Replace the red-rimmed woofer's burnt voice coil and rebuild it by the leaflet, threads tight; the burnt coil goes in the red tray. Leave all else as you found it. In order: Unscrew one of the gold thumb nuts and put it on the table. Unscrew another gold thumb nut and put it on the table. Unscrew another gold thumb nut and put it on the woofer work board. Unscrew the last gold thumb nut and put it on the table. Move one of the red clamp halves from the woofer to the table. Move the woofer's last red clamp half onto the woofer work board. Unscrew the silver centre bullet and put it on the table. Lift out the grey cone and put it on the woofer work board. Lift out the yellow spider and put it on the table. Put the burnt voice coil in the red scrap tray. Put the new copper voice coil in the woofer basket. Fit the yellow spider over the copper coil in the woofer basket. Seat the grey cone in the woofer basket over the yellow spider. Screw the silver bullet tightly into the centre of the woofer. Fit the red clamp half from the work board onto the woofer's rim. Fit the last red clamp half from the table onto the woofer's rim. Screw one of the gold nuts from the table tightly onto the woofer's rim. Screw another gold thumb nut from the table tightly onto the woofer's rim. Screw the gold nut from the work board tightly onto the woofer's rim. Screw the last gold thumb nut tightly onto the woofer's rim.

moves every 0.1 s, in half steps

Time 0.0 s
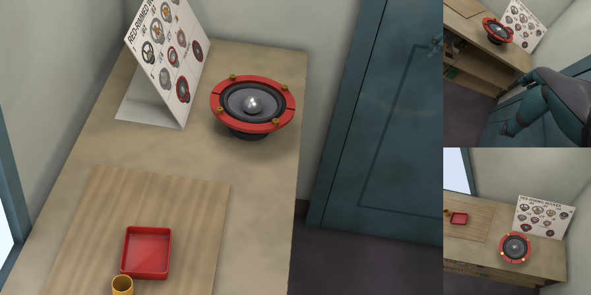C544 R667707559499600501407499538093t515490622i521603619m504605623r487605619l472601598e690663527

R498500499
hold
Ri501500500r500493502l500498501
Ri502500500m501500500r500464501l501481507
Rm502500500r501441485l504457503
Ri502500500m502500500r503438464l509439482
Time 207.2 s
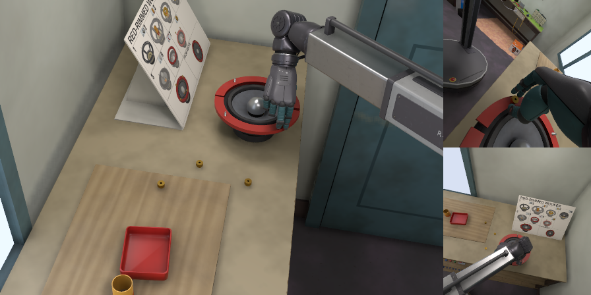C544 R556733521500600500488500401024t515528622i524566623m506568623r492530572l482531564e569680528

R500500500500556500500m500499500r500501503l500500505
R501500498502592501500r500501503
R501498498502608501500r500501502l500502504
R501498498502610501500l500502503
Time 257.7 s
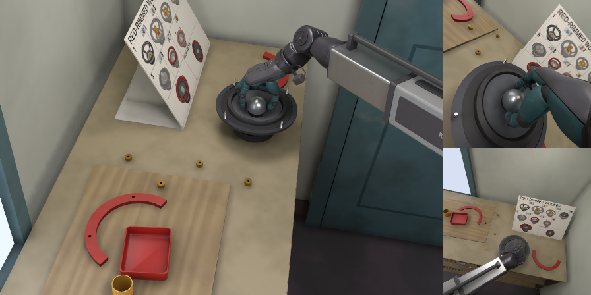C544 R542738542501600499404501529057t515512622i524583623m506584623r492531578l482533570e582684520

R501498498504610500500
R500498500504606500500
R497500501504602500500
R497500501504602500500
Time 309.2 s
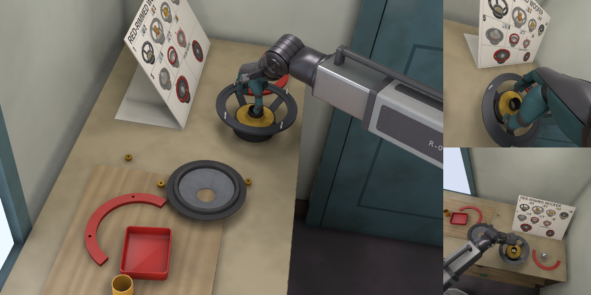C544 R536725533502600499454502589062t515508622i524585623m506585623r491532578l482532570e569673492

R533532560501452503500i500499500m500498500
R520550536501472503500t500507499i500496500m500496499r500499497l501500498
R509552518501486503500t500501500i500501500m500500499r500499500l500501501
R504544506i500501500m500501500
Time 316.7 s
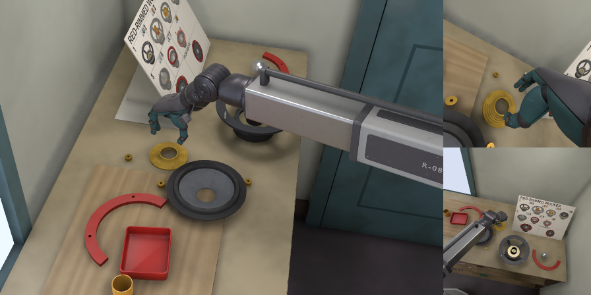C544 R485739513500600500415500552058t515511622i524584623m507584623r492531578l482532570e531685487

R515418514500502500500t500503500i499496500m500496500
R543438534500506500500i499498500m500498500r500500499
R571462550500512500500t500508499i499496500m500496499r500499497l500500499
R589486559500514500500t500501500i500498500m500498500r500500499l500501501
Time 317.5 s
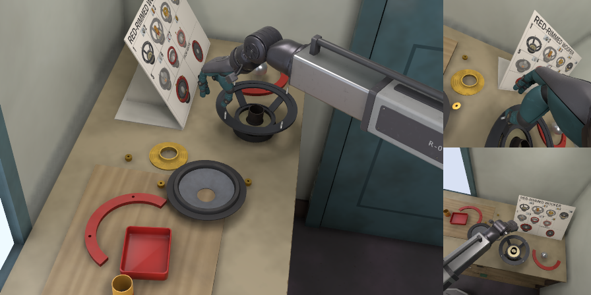C544 R516725532499600500424499565045t515518622i524578623m506578623r492531577l482532569e558673499

R600504546499514497500i500502500r500500501
R600506542501514498500
R585518535501512498500
R558540522501508498500
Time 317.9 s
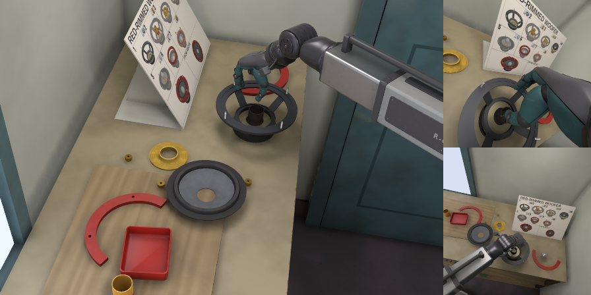C544 R537726541500600500431500572050t515515622i524580623m507580623r492531578l482532570e575675504

R531552513501506498500
R511550505
R500536500
R498518499
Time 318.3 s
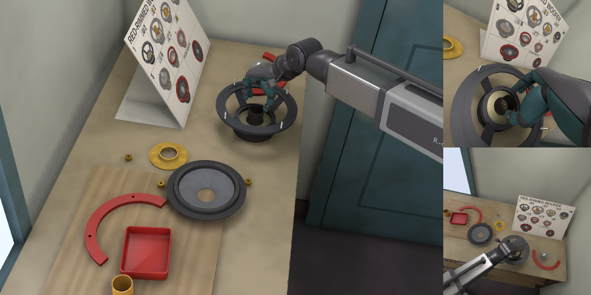C544 R541736542500600500433500574050t515515622i524580623m507580623r492531578l482532570e578683504

hold
hold
R497512501
R497526501
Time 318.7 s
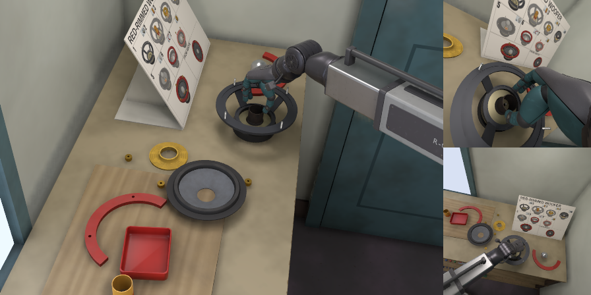C544 R541738542500600500433500574050t515515622i524580623m507580623r492531578l482532570e578684504

R499532502
R500528500
R500516500
hold
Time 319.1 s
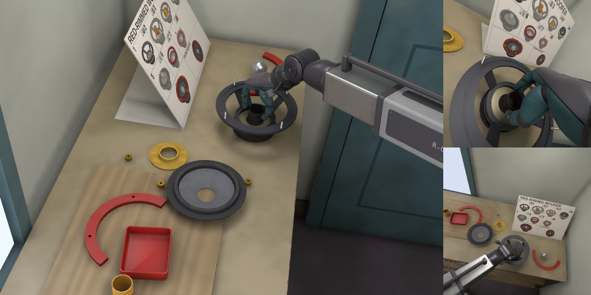C544 R541743542500600500433500574050t515515622i524580623m507580623r492531578l482532570e578689504

hold
Rt500501500i500498500m500498500
Rt500505500i500495500m500495500
Rt500508500i500491500m500491500
Rt500511500i500490500m500489500
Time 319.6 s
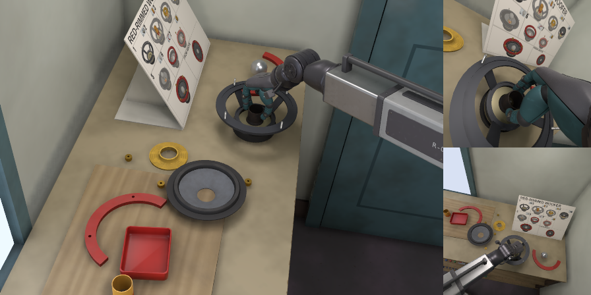C544 R541743542500600500433500574039t515520622i524574623m507574623r492531578l482532570e578689504

Ri500495500m500495500
R497500501t500496500i500499500m500499500
Rt500501499i500497500m500498499r500500498l501500499
Rt501506498i499495499m500495498r500499496l501499497
Rt501511497i499495499l502499496
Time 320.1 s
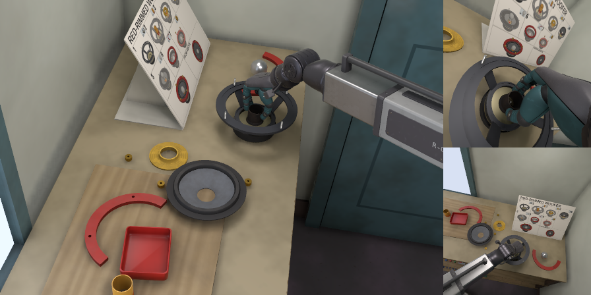C544 R541743542500600500433500574037t515519622i524571623m507571623r492531577l482532569e577689504

Rr500499496l502499496
Rt501513497i500492499m499493499r500499496l502500496
Rr500499496l501499496
Rr500499496l501499496
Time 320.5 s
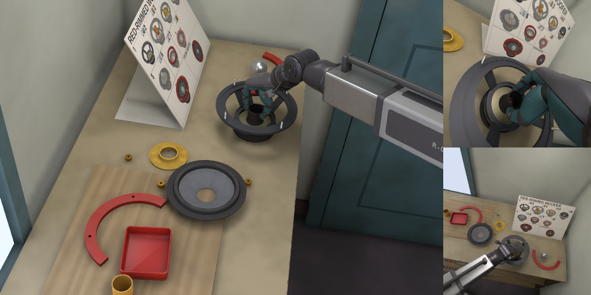C544 R541743542500600500433500574035t515521621i524570623m506570623r492530573l484531564e577689504

R500496500m500493498r500499496l501499496
R500474500t501512498r500499496
R497446501r500499496l500500498
R497422501r500499496l500500498
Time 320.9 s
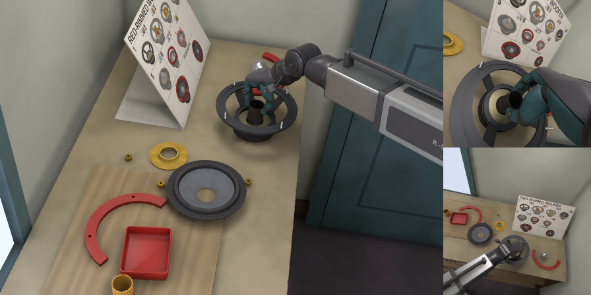C544 R541739542500600500433500574035t515520622i524570623m506570623r492529569l484530560e578684504

R495410497500498500500
R480418481500496500500t501513497r500500496l500501499
R459434465500492500500
R438464444498486499500
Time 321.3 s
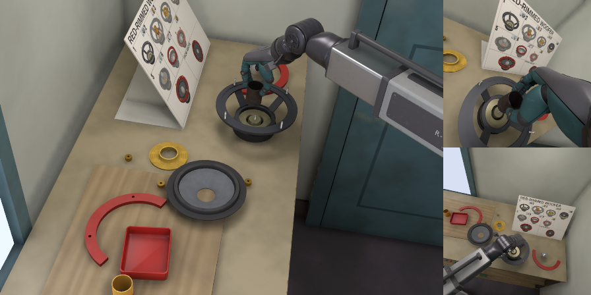C544 R537720538500600501431500572035t515520622i524570623m506570623r492528566l483531557e575669501

R422490427498484499500
R419500419500484500500
R422500413499482502500i498493499r500501498l501500500
R425500411499482502500
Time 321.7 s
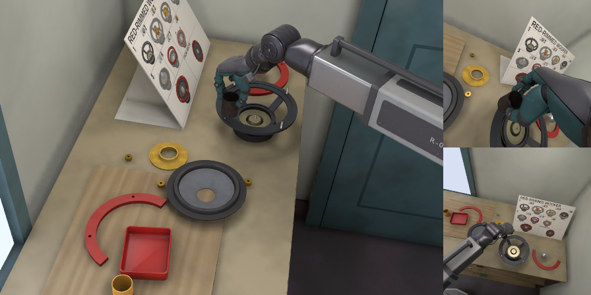C544 R522719523501600500423500564035t515520622i524570623m506570623r492528565l483531557e562668489

R429500412499482502500
R431500409499482502500
R434500406498482499500
R438500403498482499500
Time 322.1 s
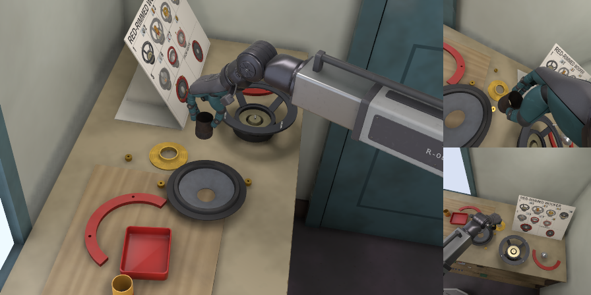C544 R505718500501600500414501552035t515520622i523570623m506570623r493529564l483531557e551668475

R442500403499482502500
R446500401499482502500
R448500397497482501500
R450500396497482501500
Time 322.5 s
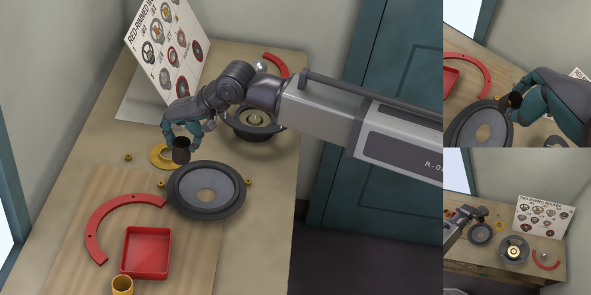C544 R494718481501600501409500541035t515520622i523570623m506570623r493529564l483531557e542668459

R455500396499482502500
R460500394499482502500
R464500391498482499500
R467502393498484499500
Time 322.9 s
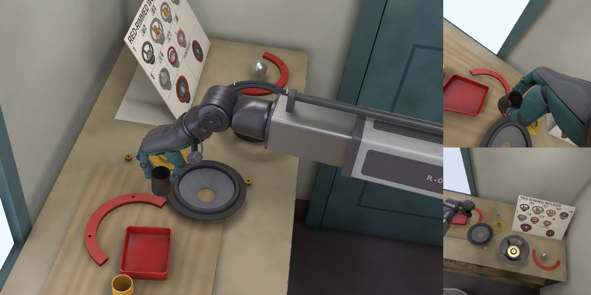C544 R483718454501600501404500527035t515520622i523570623m506570623r493529564l483531557e535668442

R471506399497484501500
R477518418497486501500
R486530442499490502500
R493544468
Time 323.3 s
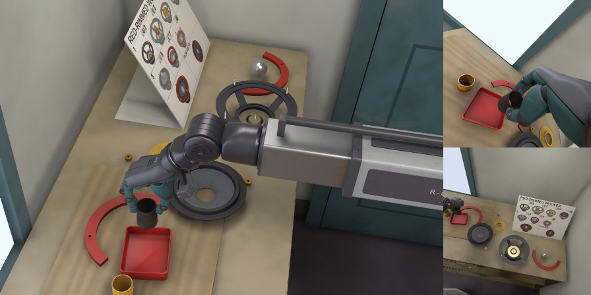C544 R478722435500600501401500517035t515520622i523570623m506570623r493529564l483531557e531671429

R497552488498498499500
R498552499
R499544502t500512497r499500498
R501526503
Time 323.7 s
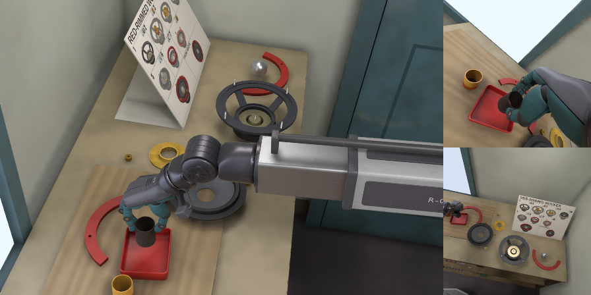C544 R478733433501600500401501516035t515520622i523570623m506570623r493529564l483531557e530680428

R501508503
hold
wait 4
R500500504
hold
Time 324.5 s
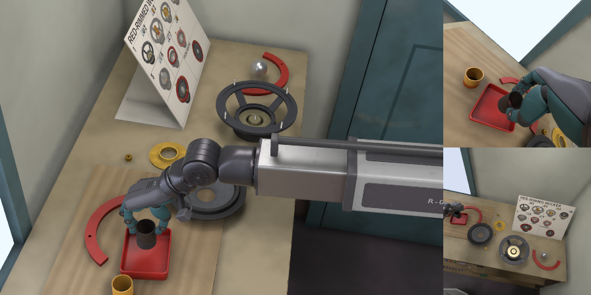C544 R478734434501600500401501516035t515520622i523570623m506570623r492529564l483531556e531681428

hold
hold
R499518497
R496536494
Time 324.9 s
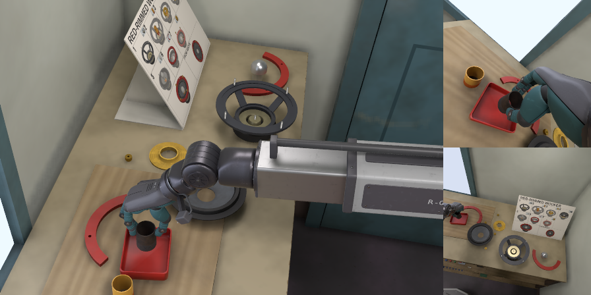C544 R478737433501600500401501516035t515520622i523570623m506570623r492529564l483531556e530682428

R497544496
R499540502
R501530503
R499518502t501510498i500495499m500495498r500500499
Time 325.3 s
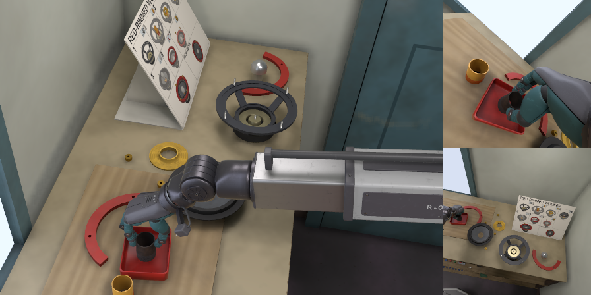C544 R478744433501600500401501516035t515520622i523570623m506570623r492529564l483531556e530689428

R499510502t500503500i500498500m500498500l500500501
Rt500499500i500501500m500501500r499500500l499500500
Rr499500500l501500500
Rt500499500i500501500m500501500r500500499l501500500
Ri500501500m500501500r501500500l501500500
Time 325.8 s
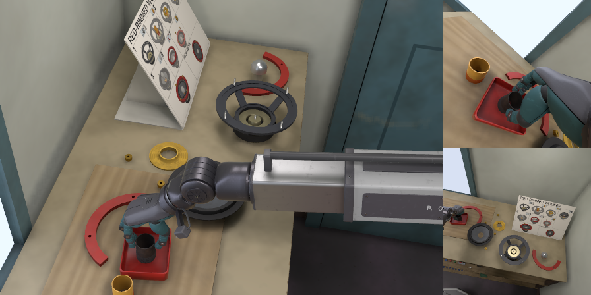C544 R478746433500600500401500516038t515518622i524571623m506571623r492529564l483531556e530690428

Rt500497500i500503500m500503500
Rt500494500i500508500m500508500r500500503l500500504
Ri500508500m500508500r499499505l500500508
Rt500498500r499502509l500500506
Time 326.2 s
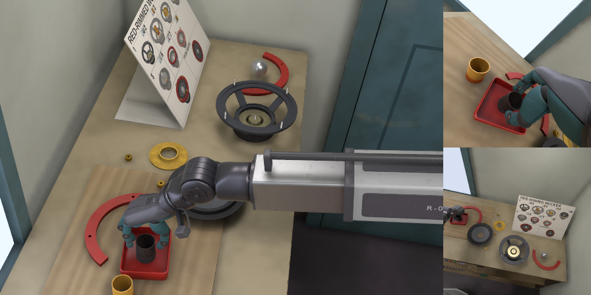C544 R478746433500600500401501516050t515513622i524578623m506578623r492528567l483530559e530690428

Rt500501500r499502507l500501509
Rt500503500r500501504
Rr500501503
Rr500501503l500502504
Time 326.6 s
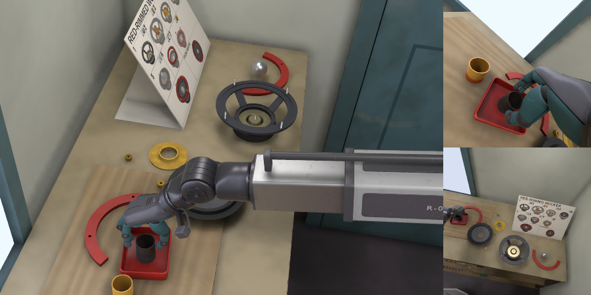C544 R478746433501600500401501516050t515515622i524580623m506580623r492531576l482531568e530690428

Rl500501502
Rl500501502
Rl500500502
R501496503
R501478503
R498460499500498500500t500499500i500501500m500501500
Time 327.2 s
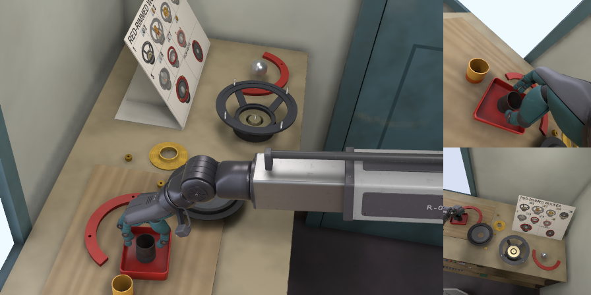C544 R478744433501600500401501516050t515515622i524580623m506580623r492531578l482532570e530689428

R491448482500496500500
R483446461500494500500
R472464433500490500500
R468490414500486500500
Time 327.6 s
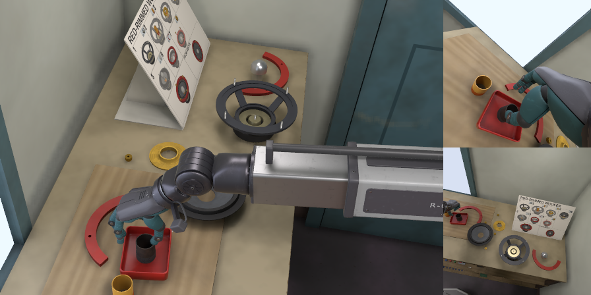C544 R475734426500600500401500513051t514515622i524581623m506581623r492531578l482532570e527680421

R470508415499486502500
R476518431499490502500
R486528460498494499500
R495534487
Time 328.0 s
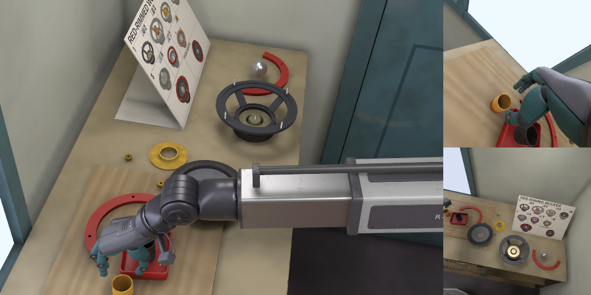C544 R469737409501600500400501504051t515515622i524581623m506581623r492531578l482532570e522683410

R500522500
R499506502499500502500
hold
R501500503
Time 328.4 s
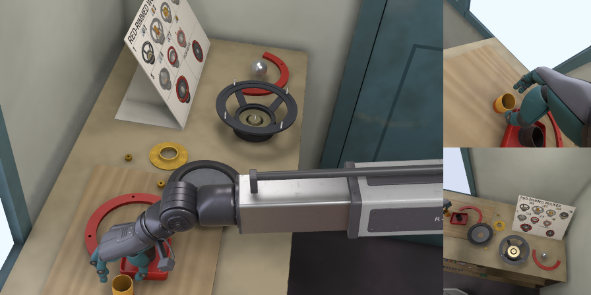C544 R469740408500600500400500503051t515515622i524581623m506581623r492531578l482532570e522686410

hold
hold
R498514499
R498526495500498500500
R497530496
